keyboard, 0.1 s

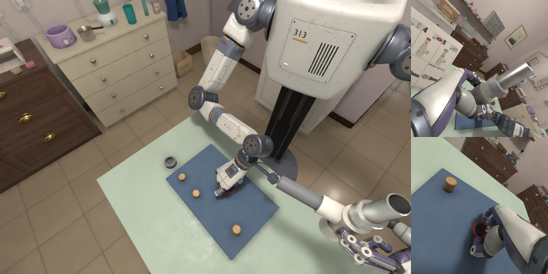R 56 716 250, 0 100 0, -86 0 -50, 22, tips 17 21 106, 17 72 108, 6 45 64, -10 42 58, -22 41 52. L 272 427 77, -70 18 69, 68 -12 73, 44, tips 10 -16 124, 23 -74 125, 7 -76 125, -10 -42 56, -22 -41 51. Base. Camera 1529, -3 83 56, 100 4 0

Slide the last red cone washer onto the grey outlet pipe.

R> r10 l1 x15 L> x15
